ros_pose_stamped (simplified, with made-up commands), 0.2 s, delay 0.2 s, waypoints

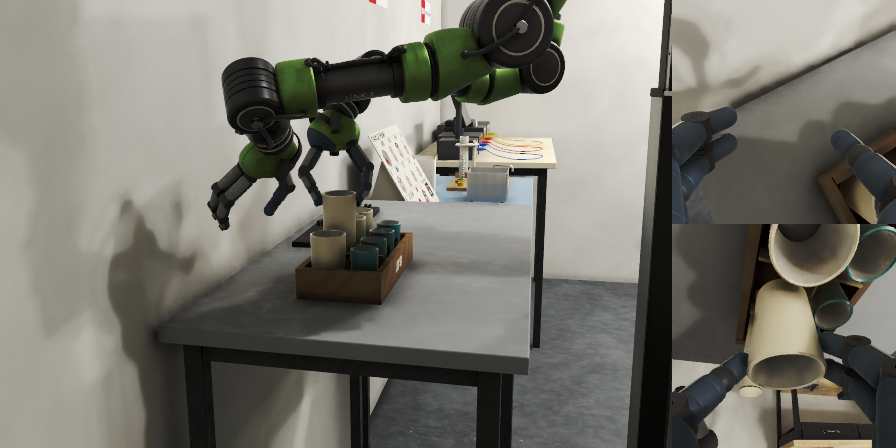R 515 67 149, -7 45 -89, -99 -16 0, 50, tips 0 -33 145, 12 33 147, -12 34 146. L 651 179 146, 41 -43 -80, -72 -70 0, 72, tips 0 45 146, 12 -44 146, -12 -44 147. Base. Camera 452 1235 355, 6 -98 -21, -100 -5 -2
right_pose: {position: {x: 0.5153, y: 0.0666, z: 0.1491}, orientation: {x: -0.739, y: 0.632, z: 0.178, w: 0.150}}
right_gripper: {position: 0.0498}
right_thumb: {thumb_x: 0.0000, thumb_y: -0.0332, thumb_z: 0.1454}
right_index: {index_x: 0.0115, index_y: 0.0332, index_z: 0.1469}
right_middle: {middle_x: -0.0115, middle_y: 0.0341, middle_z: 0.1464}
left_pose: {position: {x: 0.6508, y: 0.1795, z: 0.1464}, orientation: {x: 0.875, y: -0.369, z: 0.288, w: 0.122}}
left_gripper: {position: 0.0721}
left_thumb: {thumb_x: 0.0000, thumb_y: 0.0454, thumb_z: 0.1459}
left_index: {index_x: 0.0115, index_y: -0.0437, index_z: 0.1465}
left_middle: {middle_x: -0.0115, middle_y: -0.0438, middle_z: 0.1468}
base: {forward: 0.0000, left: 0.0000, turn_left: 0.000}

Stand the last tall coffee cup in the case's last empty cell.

right_pose: {position: {x: 0.5153, y: 0.0666, z: 0.1191}, orientation: {x: -0.738, y: 0.632, z: 0.182, w: 0.152}}
right_gripper: {position: 0.0356}
right_thumb: {thumb_x: 0.0000, thumb_y: -0.0238, thumb_z: 0.1436}
right_index: {index_x: 0.0115, index_y: 0.0268, index_z: 0.1459}
right_middle: {middle_x: -0.0115, middle_y: 0.0266, middle_z: 0.1457}
left_pose: {position: {x: 0.6514, y: 0.1799, z: 0.1464}, orientation: {x: 0.875, y: -0.369, z: 0.288, w: 0.122}}
left_gripper: {position: 0.0723}
left_index: {index_x: 0.0115, index_y: -0.0440, index_z: 0.1465}
base: {forward: 0.0003, left: 0.0004, turn_left: 0.000}
